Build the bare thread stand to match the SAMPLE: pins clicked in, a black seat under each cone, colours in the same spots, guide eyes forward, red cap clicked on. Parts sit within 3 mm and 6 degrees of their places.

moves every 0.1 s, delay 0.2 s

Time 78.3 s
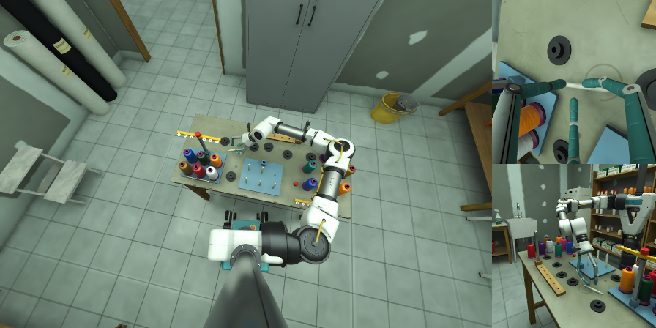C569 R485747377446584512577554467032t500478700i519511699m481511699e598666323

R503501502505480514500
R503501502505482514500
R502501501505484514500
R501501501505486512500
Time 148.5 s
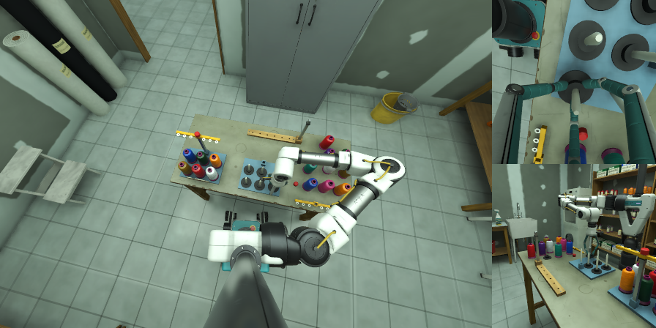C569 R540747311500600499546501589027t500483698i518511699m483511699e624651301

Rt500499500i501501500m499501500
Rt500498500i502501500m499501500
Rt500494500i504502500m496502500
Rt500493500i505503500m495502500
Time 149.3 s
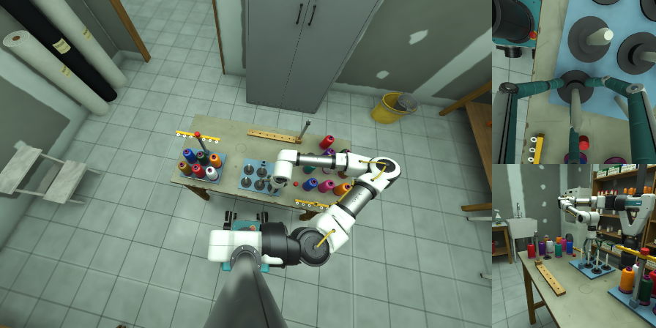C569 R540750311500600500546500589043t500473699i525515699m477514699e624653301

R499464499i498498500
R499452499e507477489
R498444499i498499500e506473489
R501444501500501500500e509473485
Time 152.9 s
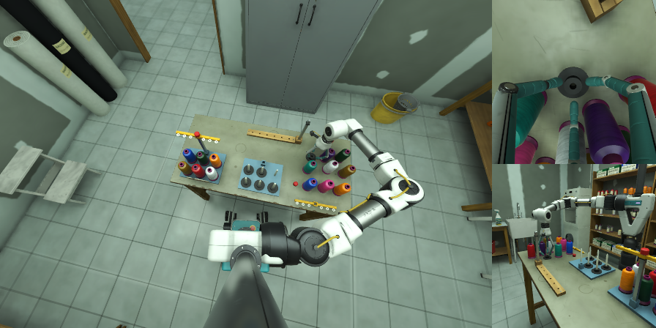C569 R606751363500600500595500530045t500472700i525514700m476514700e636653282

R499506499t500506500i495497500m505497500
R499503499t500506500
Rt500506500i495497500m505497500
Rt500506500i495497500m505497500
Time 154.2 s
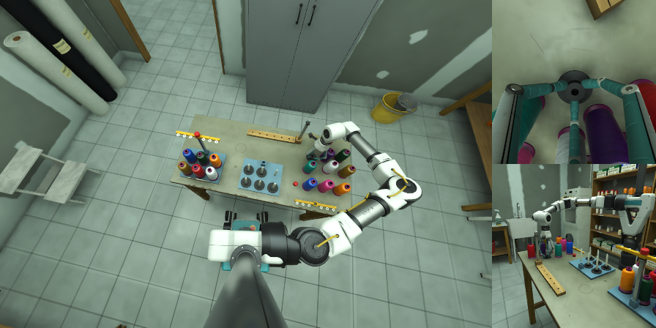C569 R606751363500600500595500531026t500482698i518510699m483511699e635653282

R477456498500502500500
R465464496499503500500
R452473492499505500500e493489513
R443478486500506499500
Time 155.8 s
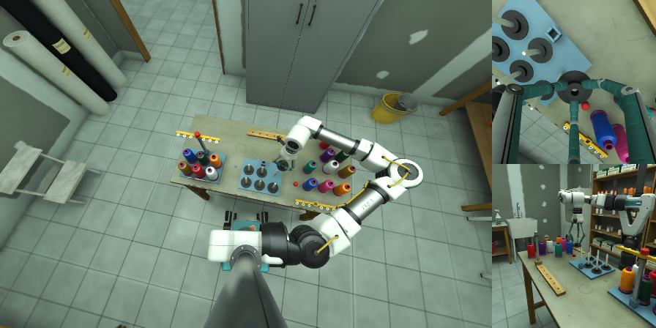C569 R549721335501600500600499507026t500482698i517510699m482511700e626639296

R495502495499501501500
hold
hold
hold
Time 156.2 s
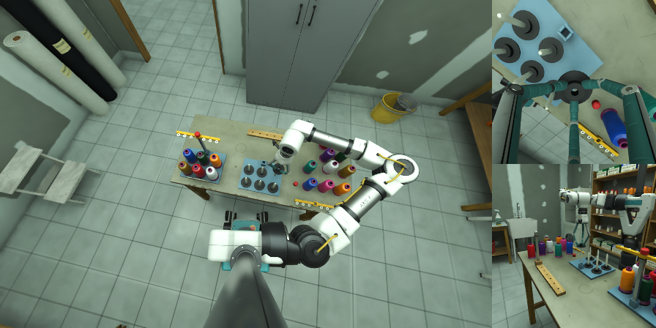C569 R545722332500600500600500505026t500482698i517510699m482511700e626639298

R497504500
R496509500t500518494i473487489m527484488
R496513500
R497516500
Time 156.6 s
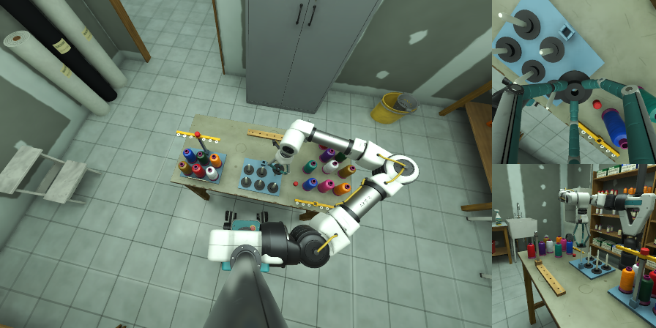C569 R545723332500600499600500505026t500482698i517510699m482511700e625640298

R498522499501500500500
R499529499
R499539499
R499544499e498518504
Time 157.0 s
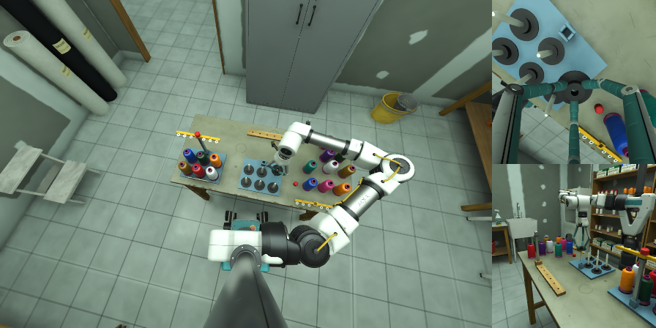C569 R544729332500600499600500504026t500482698i517511699m482511699e625643299

R499544499e498517504
R499538499t500513496i480490492m521488491
R499527499t500504499i493497498m507496498
R499518499t500499500i501500500m499500500
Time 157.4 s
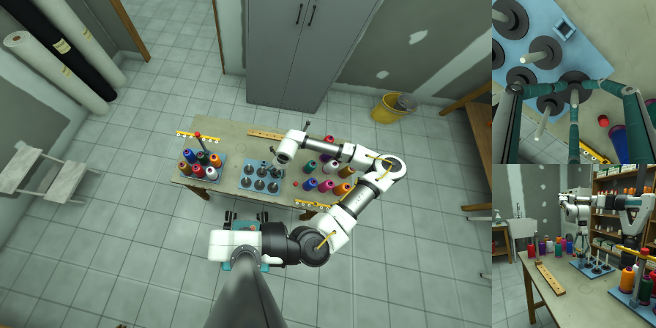C569 R544744332500600499600500505026t500482698i517511699m482511699e624649301

R499509499t500499500m499501500
Rt500498500i502501500m499501500
Rt500498500i502501500m499501500
Rt500494500i505503500m496502500
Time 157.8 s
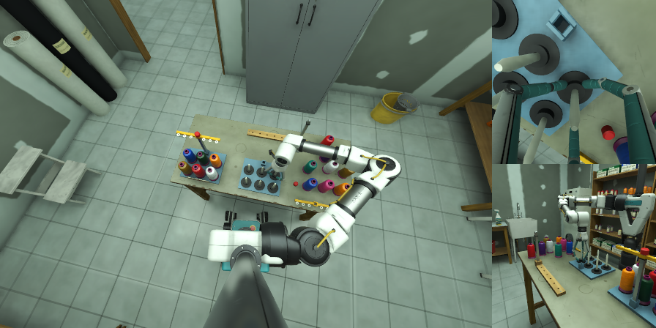C569 R544750332500600500600500505031t500480699i518511699m480512700e623651302

Ri504502500m495503500
Rt500495500
Ri502500500m496502500
R499495499
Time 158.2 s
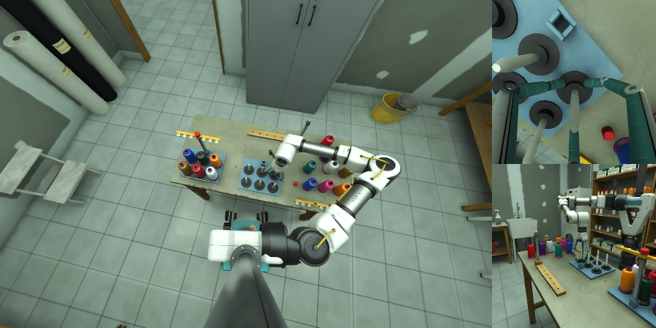C569 R544750332500600500600500505040t500475699i522514699m477514699e623651302

R499488499
R499475499m501499500
R499462499m502499500
R498453499t500500501
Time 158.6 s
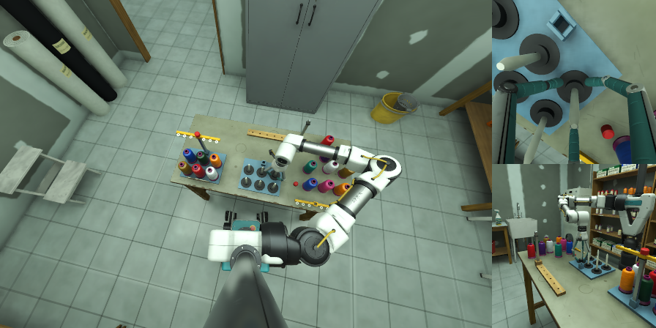C569 R544747332500600500600500505044t500473699i524514699m474515699e624650301

R498449499m501499500e504478492
R501453499
R504460499t500499500
R516471499t500493500i505503500m495503500
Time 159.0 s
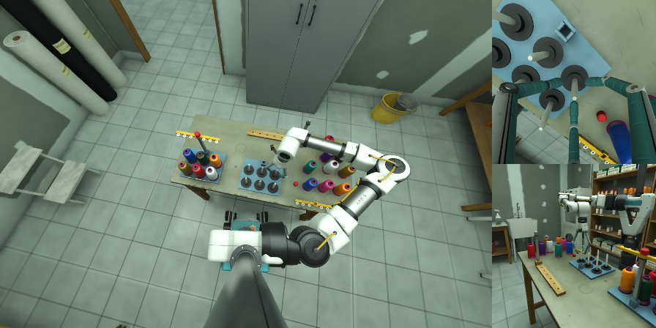C569 R544731332499600500600500505042t500473700i524514699m476514699e625643299

R532480500t500488500i510506500m490506500
R547487500
R558491500500500499500
R564494500
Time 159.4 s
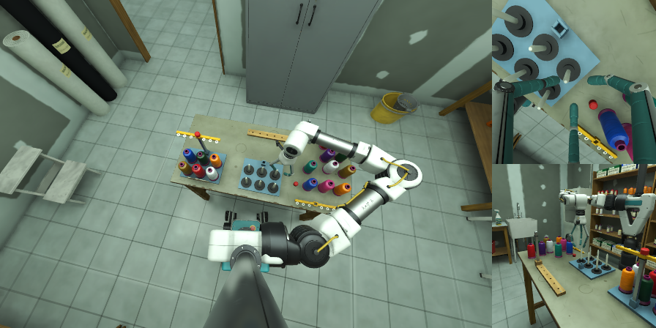C569 R554723332499600500600501505062t500462700i532518699m468518699e631642290

R566495501e526510444
R566496501e523511445
R566496500e518511448
R566496500e515512452
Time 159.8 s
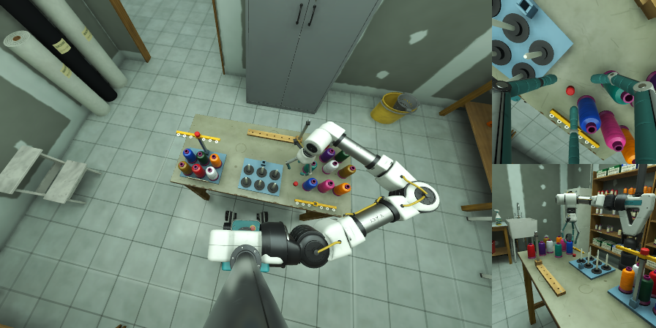C569 R576722333500600500600500505065t500461700i534519699m466519699e640645272

R566495500e511511456
R566495500
R566495500
R566496501
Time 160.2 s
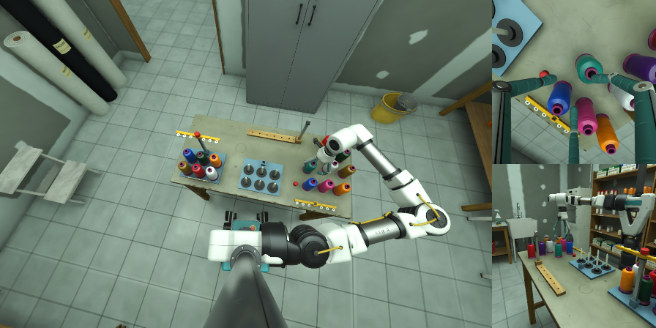C569 R598720333499600500600501505065t500461700i534519699m466519699e643649256

R567496501
R567496501
R566495500
R563495500
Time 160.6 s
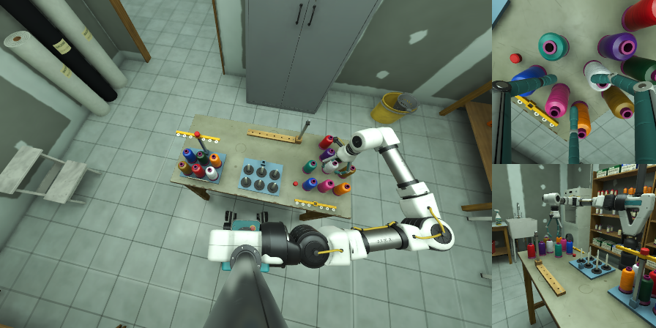C569 R624719334499600500600501505065t500461700i534519699m466519699e644651248

R559496500
R551498500
R542501500
R530504500
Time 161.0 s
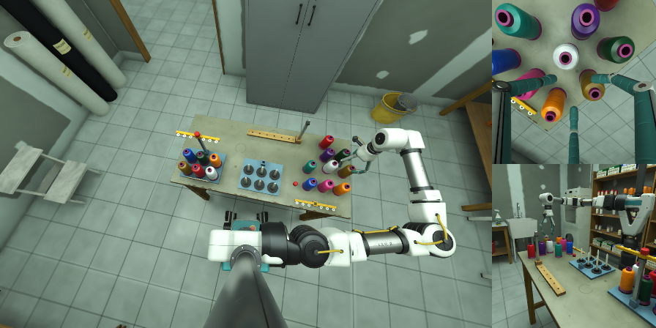C569 R642719334499600500600501505065t500461700i534519699m466519699e644652245

R519505500
R509504500
hold
hold
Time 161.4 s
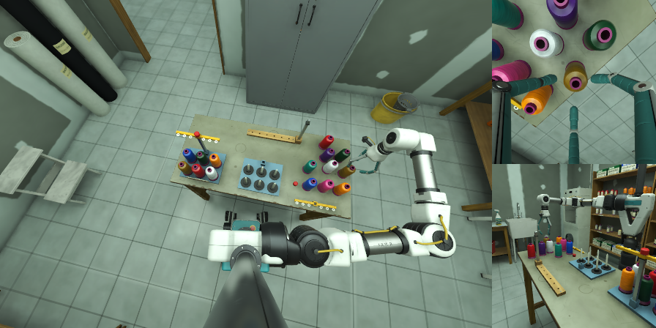C569 R651721334500600500600500505065t500461700i534519699m466519699e644652245

hold
R499504498
R499511498
R499520498
R499526499
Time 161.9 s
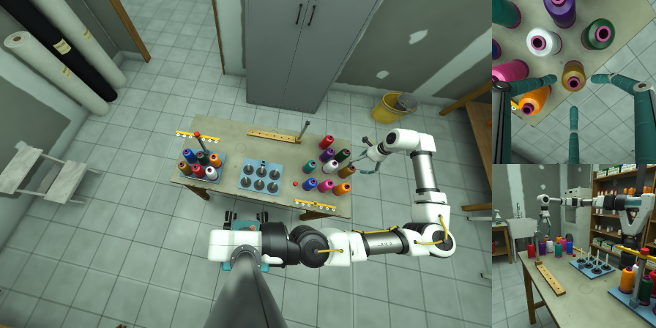C569 R651722334500600500600500505065t500461700i534519699m466519699e644652244

R499528499
R499525499
R499519499
R499512499t500503500i498499500m502499500
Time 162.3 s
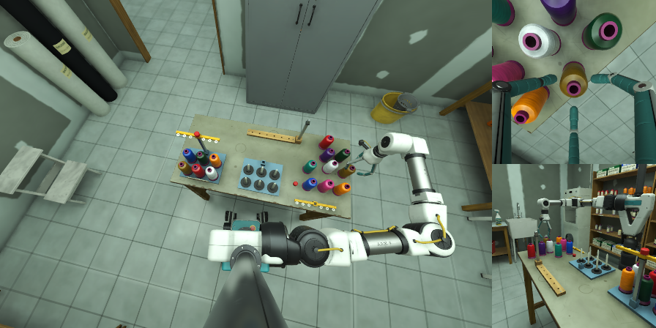C569 R651731334500600500600500505065t500461700i534519699m466519699e644653245

R498506499t500505500i496498500m504498500
R498502500t500505500
Rt500506500i496498500m504498500
R499499499t500506500i496498500m504498500
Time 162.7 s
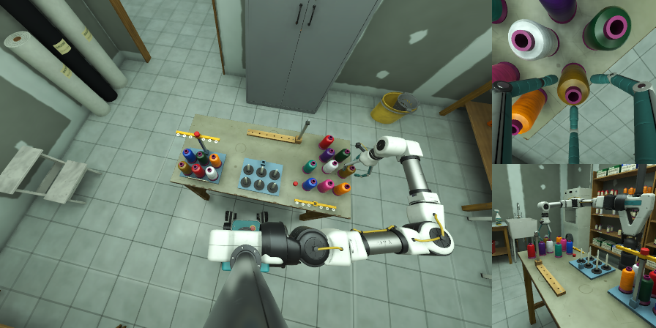C569 R651735334500600500600500505059t500465700i531518699m469518699e644653245

R499499499t500506500i496498500m504498500
Rt500500499i496498500m504498500
Rt500505499i495497499m505497499
Rt500513496i486491496m515491496
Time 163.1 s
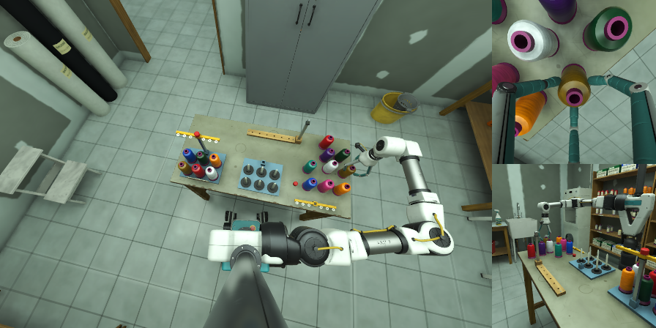C569 R651736334500600500600500505051t500468700i528516700m472516700e644653245

R499495499t500522494i476487492m524486492
R499488499t500523493i474485491m526485491
R497474499t500521494m526484491
R495460498t500519495i474484491
R489447496
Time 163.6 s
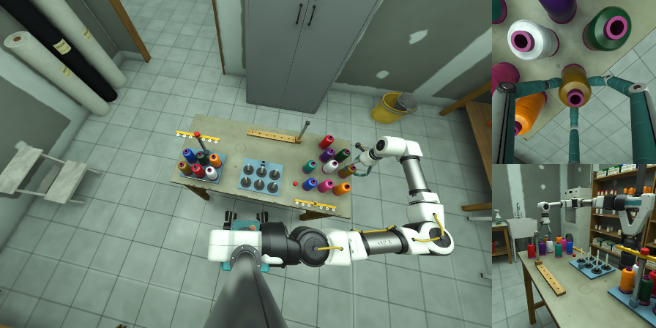C569 R651734334500600500600500505048t500472698i527516699m473516699e644653244

R482440495500499500500
R470440492
R459446489
R448458487
